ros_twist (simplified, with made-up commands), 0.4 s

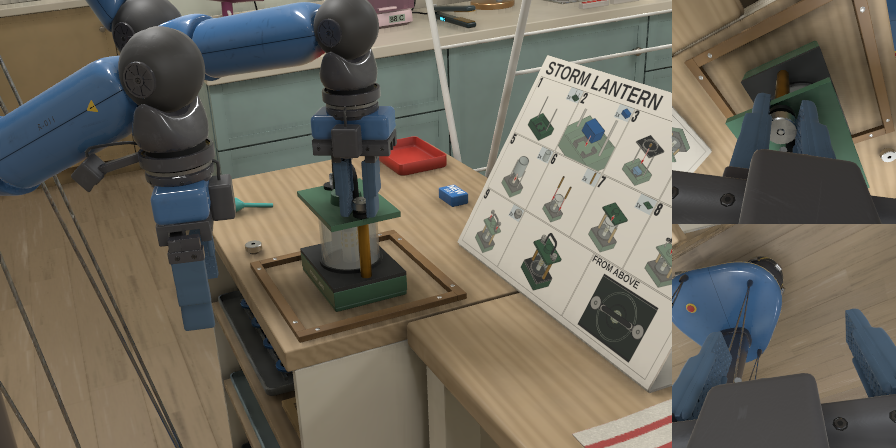R 312 -334 160, 1 0 -100, 0 -100 0, 94. L 499 -115 142, 0 0 -100, -93 36 0, 23. Base. Camera 404 -1067 539, 6 91 -40, 99 -10 -8

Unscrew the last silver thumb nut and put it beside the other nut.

right_twist: {linear: {x: 0.000, y: 0.000, z: 0.000}, angular: {x: 0.00, y: 0.00, z: 0.00}}
right_gripper: {position: 0.094}
left_twist: {linear: {x: 0.018, y: 0.002, z: 0.000}, angular: {x: 0.00, y: 0.00, z: 2.22}}
left_gripper: {position: 0.014}
cmd_vel: {linear: {x: 0.000, y: 0.000}, angular: {z: 0.000}}
